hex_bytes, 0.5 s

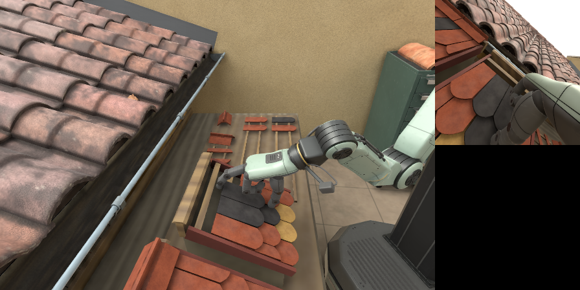R 45 485 455, -29 95 9, -94 -30 14, 82, tips 20 -2 148, 27 50 76, 5 149 145, -13 45 71. Base. Camera 1468, -6 55 83, 99 10 0

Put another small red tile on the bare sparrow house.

5CC76E6CD83C8057FE4A5800800800800800800800800800800800800800800800
